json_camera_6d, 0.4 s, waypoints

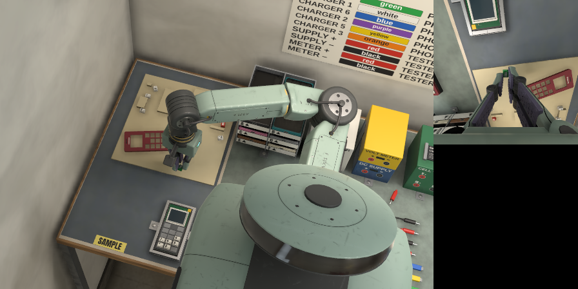R -89 46 1658, -5 50 86, -92 -36 15, 9. Base. Camera 1525, 5 -51 -86
{"arm": {"position": [-0.089, 0.046, 1.658], "rotation": [-0.388, 0.786, -0.481, -0.920, -0.361, 0.153], "gripper": 0.009}, "base": [0.000, 0.000, 0.000]}

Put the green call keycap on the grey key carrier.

{"arm": {"position": [-0.101, 0.082, 1.636], "rotation": [0.290, 0.833, -0.471, -0.955, 0.225, -0.191], "gripper": 0.008}, "base": [0.000, 0.000, 0.000]}
